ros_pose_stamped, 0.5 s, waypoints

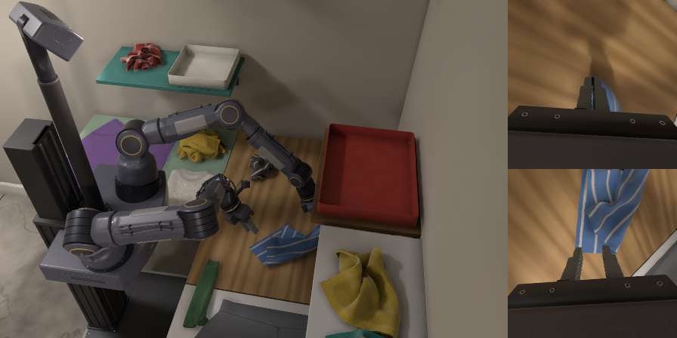R 474 89 846, 49 -3 -87, 76 -48 44, 30. L 721 184 818, 42 -12 -90, 26 -93 25, 2. Base. Camera 681 -927 2154, -13 70 -70, 99 16 -2
right_pose: {position: {x: 0.4743, y: 0.0889, z: 0.8459}, orientation: {x: 0.834, y: 0.491, z: 0.209, w: 0.142}}
right_gripper: {position: 0.0299}
left_pose: {position: {x: 0.7214, y: 0.1841, z: 0.8183}, orientation: {x: 0.962, y: 0.155, z: 0.205, w: 0.095}}
left_gripper: {position: 0.0022}
base: {forward: 0.0000, left: 0.0000, turn_left: 0.000}

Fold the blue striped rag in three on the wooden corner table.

right_pose: {position: {x: 0.4865, y: 0.1011, z: 0.8439}, orientation: {x: 0.909, y: 0.356, z: 0.193, w: 0.099}}
left_pose: {position: {x: 0.7228, y: 0.2005, z: 0.8163}, orientation: {x: 0.967, y: 0.118, z: 0.199, w: 0.109}}
left_gripper: {position: 0.0040}
